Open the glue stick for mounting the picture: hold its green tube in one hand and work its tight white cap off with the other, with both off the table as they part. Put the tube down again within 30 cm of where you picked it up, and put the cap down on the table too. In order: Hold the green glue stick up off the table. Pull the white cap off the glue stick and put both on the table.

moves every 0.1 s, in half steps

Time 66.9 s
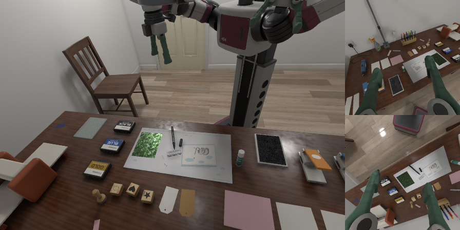C540 R481565411500600500550500414100e503529464 L568540381452550428414488549100e647516394

hold
L498500499
L492500497500502500500
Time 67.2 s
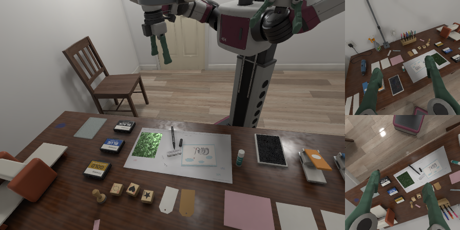C540 R481565411500600500550500414100e503529464 L567540381452550428414488549100e647516394

L484502492500506500500
L471506485499508497500
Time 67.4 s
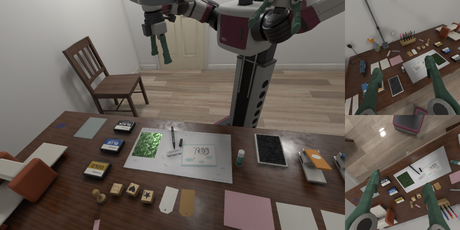C540 R481565412500600500550500414100e504529464 L566540380450550429415488551100e646516392

L459510477499510497500
L452514474498514499500
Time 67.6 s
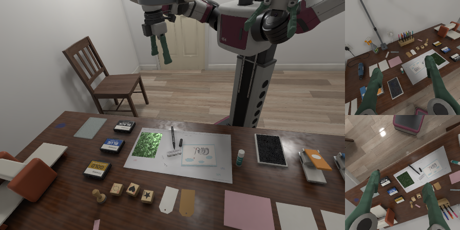C540 R481565411500600500550500414100e504529464 L561541378448550431417489554100e643515391

R499500502 L443520469500516500500
L438530461501516498500
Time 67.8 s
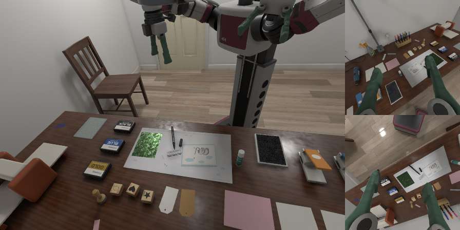C540 R481565411500600500550500414100e503529464 L555544374444550434420490559100e640516386

L436540458501518498500
L436552458500520500500
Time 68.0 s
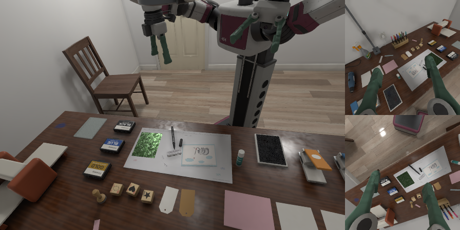C540 R481565411500600500550500414100e503529464 L548548370441551438424490564100e636517381

L438564453502518501500e465554439
L446578449502516501500e473556452
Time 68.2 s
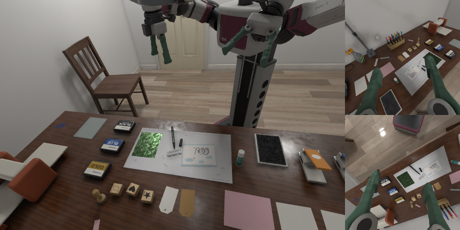C540 R481565411500600500550500414100e503529464 L541555364436552443429490569100e632523374

L456590450500514500500
L469600451500512500500
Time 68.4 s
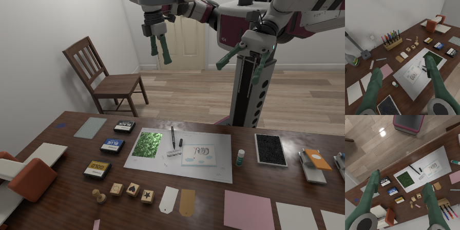C540 R481565411500600500550500414100e503529464 L536565359433552446433489573100e629531369

L483608452500510500500
L498614457499510497500
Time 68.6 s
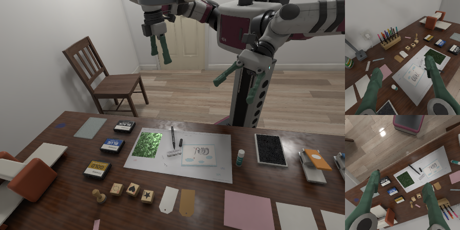C540 R481565411500600500550500414100e503529464 L534574354432552449435489575100e629539366

L513618462499508496500
L528618470498504495500
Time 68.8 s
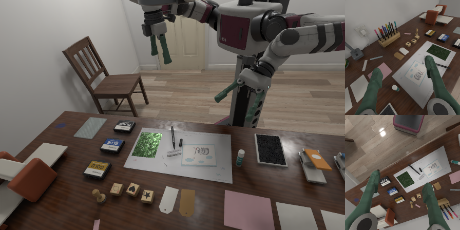C540 R481565411500600500550500414100e503529464 L535590349430553451438490578100e631547365

L538614476496504494500
L547604483496504492500
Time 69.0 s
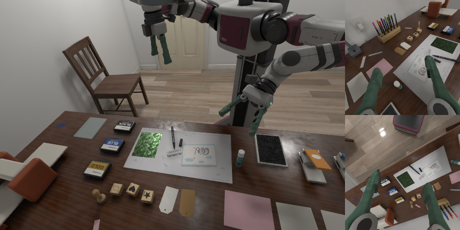C540 R481565411500600500550500414100e503529464 L538600346430553451439492579100e634555366

L552594491497502490500
L553582495499500491500
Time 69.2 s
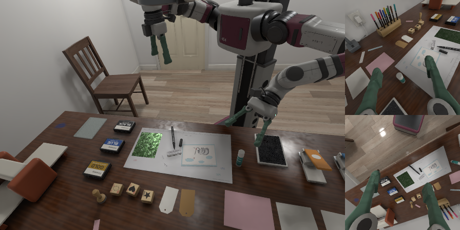C540 R481565411500600500550500414100e503529464 L545613344431554452440496580100e638561368

L547568500498502493500
L540554501498502493500
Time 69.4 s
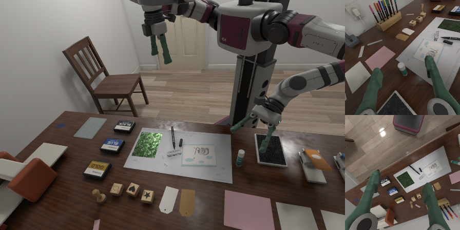C540 R481565411500600500550500414100e503529464 L550621344432556452441498581100e642564371

L531540503498500493500
L518522502
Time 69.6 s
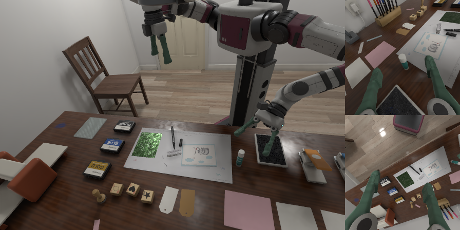C540 R481565411500600500550500414100e503529464 L554626344433557452441500581100e644566372

L508508501
L502502501
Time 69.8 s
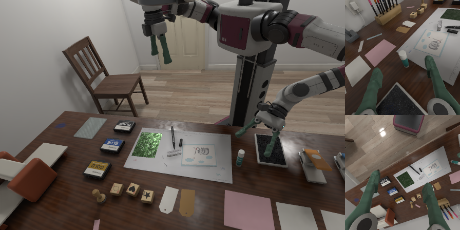C540 R481565411500600500550500414100e503529464 L555627344434557451441500581100e644567373

hold
hold
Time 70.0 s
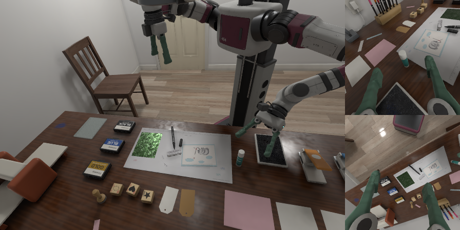C540 R481565411500600500550500414100e503529464 L555627345434557451441500581100e644567373

L486520493500500500460
L471540485500500500460
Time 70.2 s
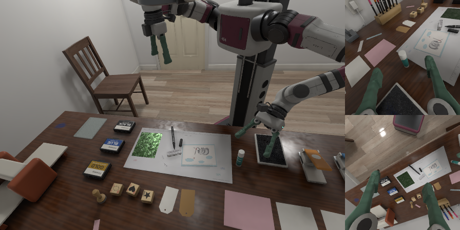C540 R481565412500600500550500414100e503529464 L553629344434557451441500581100e644572374

L464548481500500500460
L465548479
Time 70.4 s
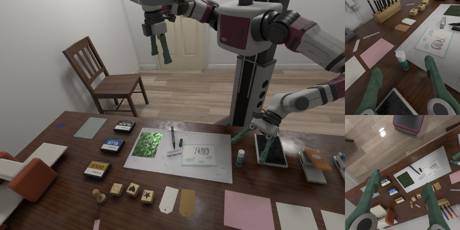C540 R481565411500600500550500414100e503529464 L550634342434557451441500580100e642584377

L472538484500502500500
L481524489500502500460
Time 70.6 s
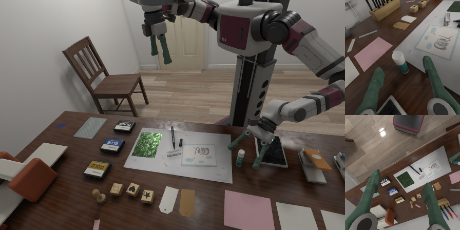C540 R481565411500600500550500414100e503529464 L546639340434557452441500581088e639592379

L489512494500500500460
L498502499500500500460
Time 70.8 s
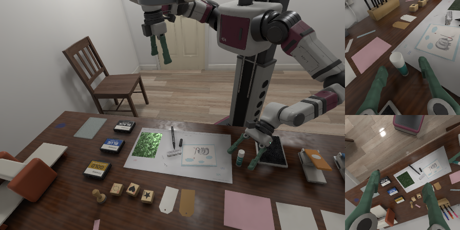C540 R481565411500600500550500414100e503529464 L545640339434557452441500581071e638595380

L502500501500500500460
L500500500500500500460
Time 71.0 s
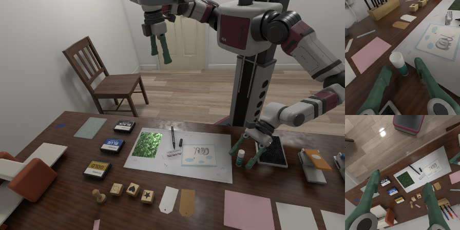C540 R481565411500600500550500414100e503529464 L545640339434557452441500581053e638595380

L500500500500500500460
L500498500500500500460
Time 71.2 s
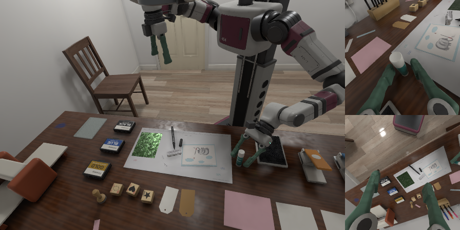C540 R481565411500600500550500414100e503529464 L545641339434557452441500581035e638595380

L500498500500500500465
hold
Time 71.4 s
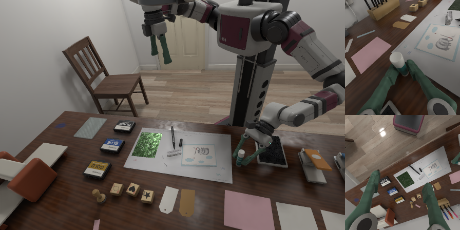C540 R481565411500600500550500414100e503529464 L545640339434557452441500581021e638595380

hold
R502506494498508499460 L499478502496506494500
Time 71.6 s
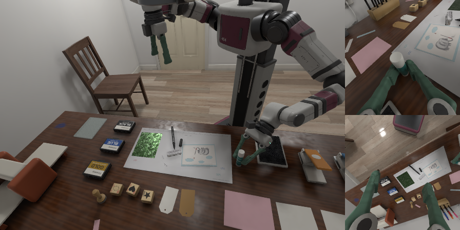C540 R481565411500600500550500414100e503529464 L545640339434557452441500581019e638595380

R505512487494518498460 L499458504493514491500
R507518481491526495460 L494452506491518484500
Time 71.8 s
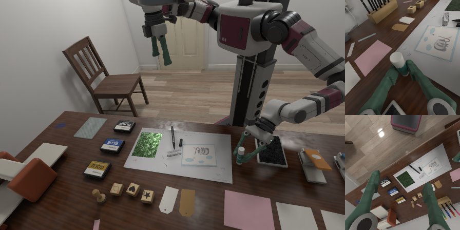C540 R482566410500600498545498411100e503531464 L545636339433559454445504584018e638590377

R506524479492530493500 L487452508491522478500
R508526477492532493460 L477452517493526478500
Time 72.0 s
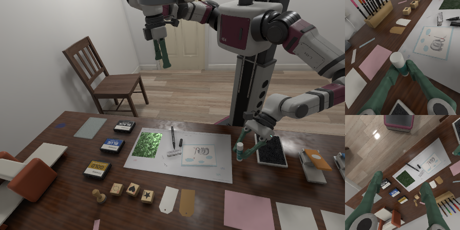C540 R482568408502600495537495407090e503533463 L544632340435561456451510586018e637585374

R510526478490532492460 L467454527497530480500
R510524478490532492465 L457462536500532483500
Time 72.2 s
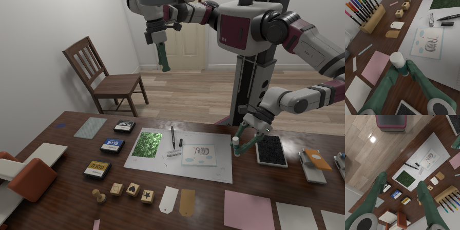C540 R483571406504600492525491403072e501538463 L541627342436566461461515591018e634583371

R509524480491534490500 L448472543504534489500
R509524480491534490500 L445482548509536493500
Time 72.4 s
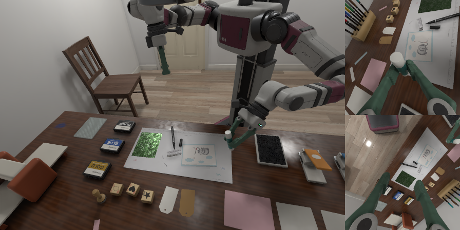C540 R485574403507599487508486401057e500542463 L534622347435571472477516596018e629585370

R511524481493532489500 L445488546510536495500
R512524485496532488500 L450494546510536497500
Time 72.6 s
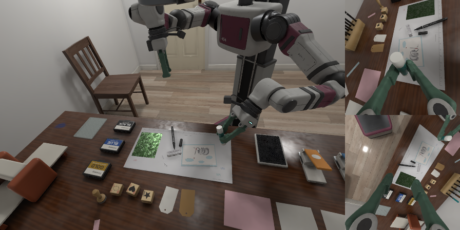C540 R486577401508598483495483401042e500545463 L528621353434573484491513599018e623590369

R512524490496534488500 L452496545510536497500
R513524492496534486500 L455496543510536497500
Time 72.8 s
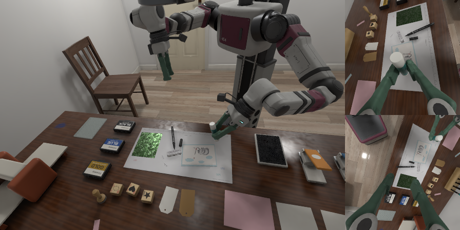C540 R487580399511597480482482403042e499549463 L523620357433574496505509599018e616594370

R513524494498532487500 L457498542511536500500
R513524492498532487500 L458500540510536501500
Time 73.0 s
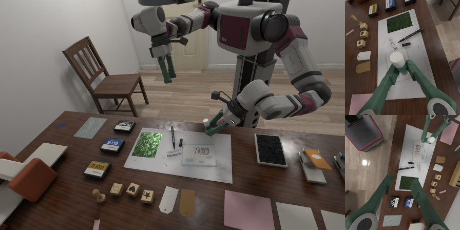C540 R489583399513597478469483407042e499553463 L518620362434575509519505598018e610598370

R514522490498532487500 L461500539508536503500
R512522491496532486500 L462500540508536503500
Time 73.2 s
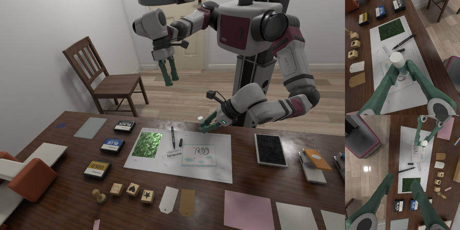C540 R490585397515596476456485411042e499556463 L514620366435573521532502595018e603600372

R509524493496532486500 L464502540508536503500
R507524492496534486500 L464500540507536505500
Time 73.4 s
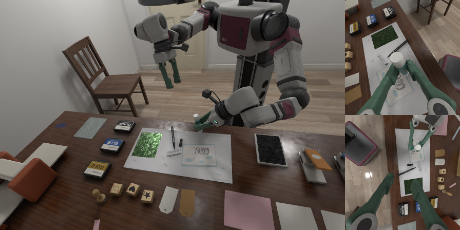C540 R491588396517595472445486418042e499561463 L510621371438572532545500589018e596602373

R508524490496534486500 L465500538508534507500
R508524490496532486500 L467500539508534507500
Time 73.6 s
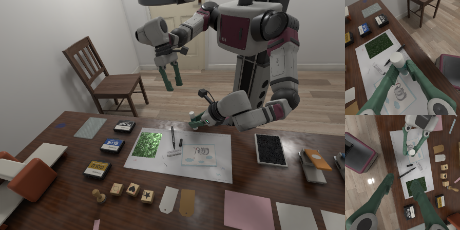C540 R492590395518593469434488426042e499565464 L506621375441569542557498582018e589603374

R508522490496532486500 L469500540508534507500
R507522492496532486500 L468500542507534509500
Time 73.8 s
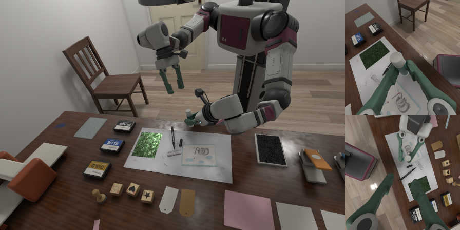C540 R493593394519592465425491435042e500568465 L502621380446566552567497574018e582603376

R505522493496530486500 L470500542507534509500
R504520495496526488500 L476500538506530508500
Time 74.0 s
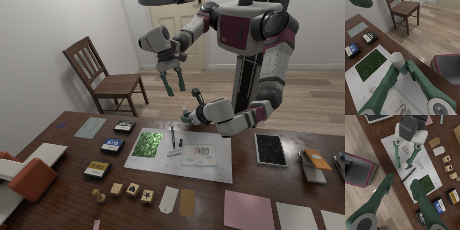C540 R493596393520590462417495445042e500572465 L499621384451562561577498564018e576602378

R504518495497522490500 L480500533504526508500
R504514495499518491500 L486498527504520506500
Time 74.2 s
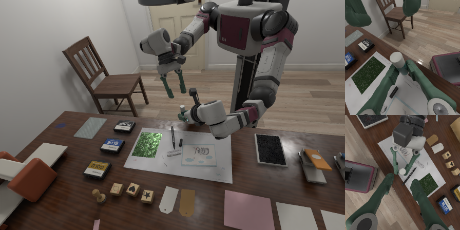C540 R494598393520589459412497452042e501575466 L496621388456560567583499556018e571601379

R501508496500512494500 L491498518503514503500
R500504500499506497500 L495500509501506503500
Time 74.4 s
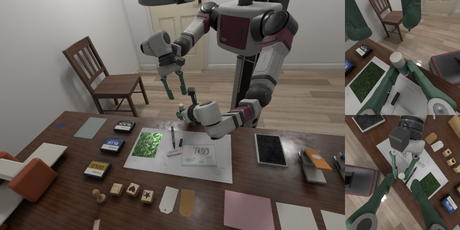C540 R494599392520589458410500457042e501576466 L495621390459558570586500551018e568600380

L499500504
hold
